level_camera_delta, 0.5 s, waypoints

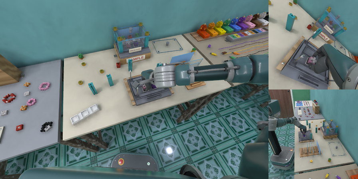R 60 498 344, 0 100 0, -30 0 95, 9, tips 16 30 124, 16 63 125, 7 45 63, -10 43 56, -22 42 51. Base. Head 3 57. Camera 545, 0 84 55, 100 0 0

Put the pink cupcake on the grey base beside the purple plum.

R500509500500500500491t500506499i500494499m500500500r500499500l500500500
